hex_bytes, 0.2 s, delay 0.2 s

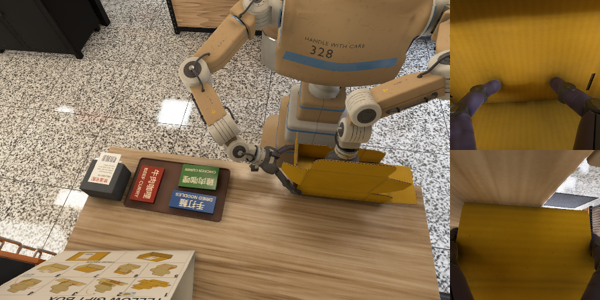R 175 846 408, 85 52 -9, 10 1 100, 126, tips 0 -81 140, 0 82 140. L 281 863 367, -4 98 -20, 98 0 -18, 61, tips 0 39 146, 0 -38 146. Base. Camera 882, -7 86 50, 100 8 0

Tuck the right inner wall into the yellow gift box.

8097F67FF80080080000080080080080080080085A81C7278718379FEB6080079B7DF8009187C6800800800
